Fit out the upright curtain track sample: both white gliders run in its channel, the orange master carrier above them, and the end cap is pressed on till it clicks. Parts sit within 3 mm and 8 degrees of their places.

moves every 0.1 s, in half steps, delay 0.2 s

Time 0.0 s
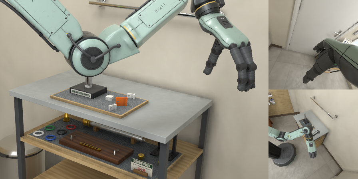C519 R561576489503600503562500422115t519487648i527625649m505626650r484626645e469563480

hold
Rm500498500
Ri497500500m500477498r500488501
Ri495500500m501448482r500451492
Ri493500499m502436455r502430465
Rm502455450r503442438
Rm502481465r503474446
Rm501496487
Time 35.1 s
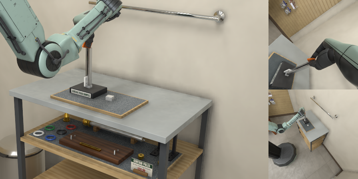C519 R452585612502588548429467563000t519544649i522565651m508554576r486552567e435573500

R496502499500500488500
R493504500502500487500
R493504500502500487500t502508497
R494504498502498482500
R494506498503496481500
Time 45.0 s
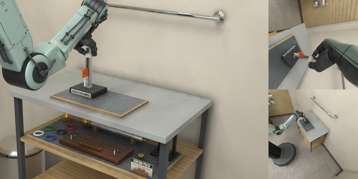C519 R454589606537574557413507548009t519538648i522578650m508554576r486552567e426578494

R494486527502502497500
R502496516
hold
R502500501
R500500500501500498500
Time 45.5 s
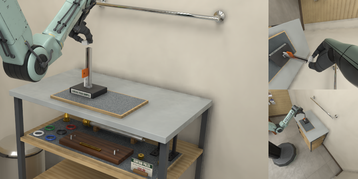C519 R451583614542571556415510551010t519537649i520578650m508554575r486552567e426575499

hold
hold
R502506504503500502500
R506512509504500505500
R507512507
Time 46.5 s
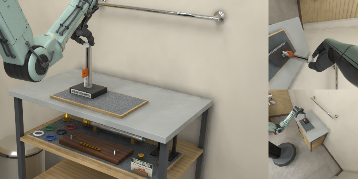C519 R452586616541571558415508552010t519537649i520578650m508554575r486552567e426576499

R503504499499500502500
R504500501499500504500
R506500502498500506500
R506500502497500508500
R506500502498500511500
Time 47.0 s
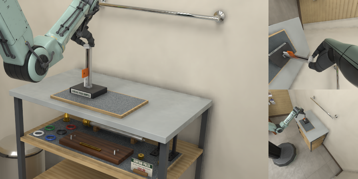C519 R453587616540572557415506552010t519537649i520578650m508554575r486552567e427575499

R504500501497500512500
R504502501497500512500
R504502501496500514500
R503502499496500514500t502510497i502489497m500500501
R504504501497500512500t502513496i502487496
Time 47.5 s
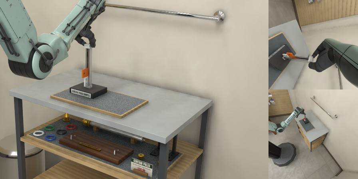C519 R453587616532577555414498551010t518537649i520578650m508554575r486552567e430573501

R503506502498500511500t503515496i502484496
R502506501498500511500t504517495i503482495
Rt504519494i503480494
Rt505521493i504478492
hold
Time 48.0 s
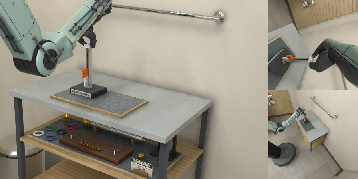C519 R454587616524581554415490552009t517538648i521578650m508554576r486552567e432572502

Rt505520494
R500504500i503478493
R500500500
R500494500
R497484498
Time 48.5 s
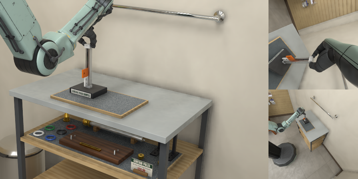C519 R454587616523581554415490552009t517538648i521578650m508554576r486552567e432572502

R494478494501498496500t504518494i503481494
R491480492502500494500t503511497i502488497m500500499
R489486491502500494500t501508498i501491498
R493494493501500496500
hold
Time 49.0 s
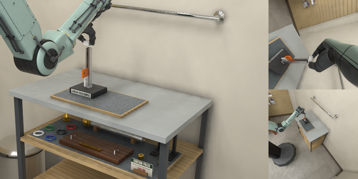C519 R452583615526580554415493551010t520537648i521578650m508554575r486552567e431573502

Rm500500501
hold
R500500500501500498500
R499506502508498491500
R499510502514496483500
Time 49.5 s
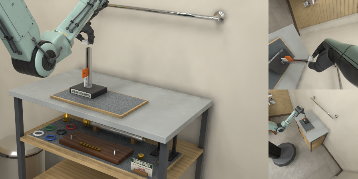C519 R452583615527579554414494551010t520537648i520578650m508554576r486552567e431573502

R499512502516498479500t501510497i502489497
R499512502518498480500t500509498i501490498
R501510503512498489500t501510497i502489497
R502508504t500509498i501490498
R503506502
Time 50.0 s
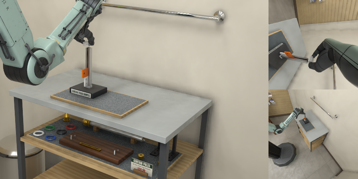C519 R452585616537567565413501549010t519537648i520578650m508554576r486552567e426577495

R502506501
R500506500
R498504499
R501502498499500502500
R504502501499500504500
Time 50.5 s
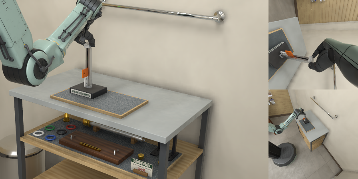C519 R453587616537567565413501549010t519537649i520578650m508554576r486552567e426577495

R506500502498500506500
R506500502497500508500
R506500502496500509500
R506500502497500512500
R504500501497500515500
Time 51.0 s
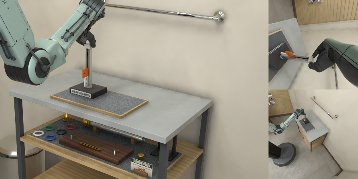C519 R454587616532570563413496549010t519537649i520578650m508554576r486552567e428576497

R504502501496500514500
R503502502497500512500
R502502501498500511500
R502502501498500511500
R502502501498500511500
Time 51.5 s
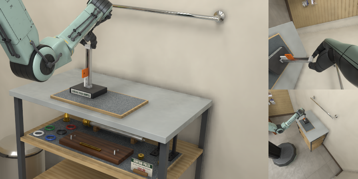C519 R454588616524575561414487549010t519537649i520578650m508554576r486552567e431575498

R502502501498500506500
hold
R500500500
hold
Rt501511497i502489497
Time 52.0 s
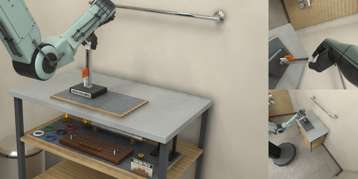C519 R454588616520577560415483549010t519537649i520578650m508554576r486552567e432574499

R498506499509498497500t501513496i502487496
R497512498516496494500
R498514496512498493500t501515496i502485496
R500514500t502514496i502487496
R499518502t503517496i503484495
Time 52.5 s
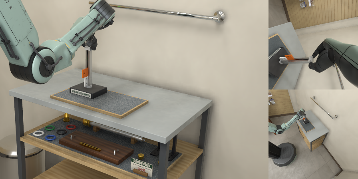C519 R454589616522572566413483547010t518537648i521577650m508554576r486552567e430576495

R500520500t504519495i503480494
R500520500499498502500t506522493i504477492
Rt507525492i505474491
Rt508527491i505471489
R499516502497500501500t508528490i505470488
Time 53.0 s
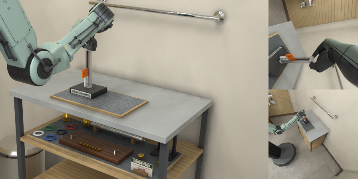C519 R454590616522571568413482546008t516539648i522578650m508554576r486552567e430577495

hold
R501514503t509528490
R501508503
R499500502
R499498502
R499496502
